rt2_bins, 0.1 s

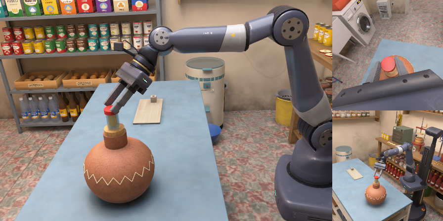R 640 271 1088, 51 54 -67, 73 -68 1, 40. Base. Camera 266 938 1426, 28 -86 -44, -96 -29 -5

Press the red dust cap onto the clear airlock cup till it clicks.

0 128 128 129 129 128 128 189 128 128 128
